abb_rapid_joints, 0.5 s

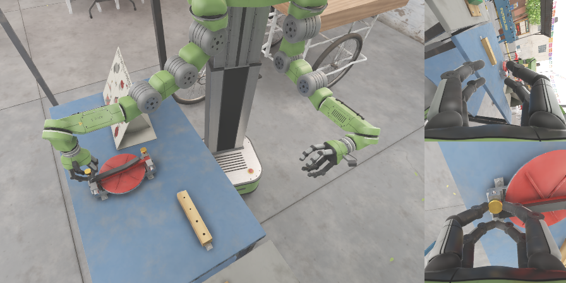R joints 65 52 13 36 138 126 -25, 355 -744 901, 5 1 -100, -12 99 1, 18, tips 18 -16 146, 18 18 146, -18 5 142, -18 -5 142. L joints 12 -5 79 20 113 -116 112, 575 57 1011, 15 -95 -28, -30 -31 90, 36, tips 18 26 147, 18 -26 147, -18 -26 147, -18 26 147. Torso joints 681. Base. Camera 949 -434 1768, -59 19 -79, 26 97 4
T_ROB_R: MoveAbsJ [64.5,52.3,13.0,36.4,138.3,126.1,-25.4], vmax, fine, tool0;
T_ROB_R: g_MoveTo 17.9;
T_ROB_R: Set_thumb [18.3,-16.4,145.6];
T_ROB_R: Set_index [18.4,17.5,145.9];
T_ROB_R: Set_middle [-18.4,4.9,141.5];
T_ROB_R: Set_ring [-18.4,-4.9,141.5];
T_ROB_L: MoveAbsJ [12.3,-4.6,79.4,20.2,112.9,-115.7,112.1], vmax, fine, tool0;
T_ROB_L: g_MoveTo 36.3;
T_ROB_L: Set_thumb [18.0,26.2,147.0];
T_ROB_L: Set_index [18.4,-26.1,146.8];
T_ROB_L: Set_middle [-18.4,-26.2,146.8];
T_ROB_L: Set_ring [-18.4,26.2,147.0];
Set_torso [681.3];
Set_base [0.0,0.0,0.0];

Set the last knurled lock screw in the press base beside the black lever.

T_ROB_R: MoveAbsJ [65.0,55.8,5.1,41.5,137.6,123.6,42.7], vmax, fine, tool0;
T_ROB_R: g_MoveTo 3.4;
T_ROB_R: Set_thumb [18.4,11.6,131.8];
T_ROB_R: Set_index [18.4,-22.4,121.9];
T_ROB_R: Set_middle [-18.4,-19.9,126.1];
T_ROB_R: Set_ring [-18.4,19.9,126.1];
T_ROB_L: MoveAbsJ [12.3,-4.4,79.3,20.1,112.9,-115.7,112.1], vmax, fine, tool0;
T_ROB_L: g_MoveTo 36.1;
T_ROB_L: Set_thumb [18.1,26.1,147.1];
T_ROB_L: Set_index [18.4,-25.8,147.1];
T_ROB_L: Set_middle [-18.4,-26.9,146.9];
T_ROB_L: Set_ring [-18.4,27.0,147.1];
Set_base [0.2,0.1,0.0];
